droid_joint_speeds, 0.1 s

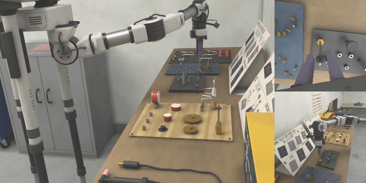R joints -14 97 -87 54 95 -97 -131, 739 441 135, -1 0 -100, 33 -94 -1, 25. Torso joints 651. Base. Camera 854 -1147 521, -26 90 -34, 97 25 -8

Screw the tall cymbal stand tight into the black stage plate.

[0.00, 0.00, 0.00, 0.00, 0.00, 0.00, 0.00, 1.00, 0.000, 0.000, 0.000, 0.00]
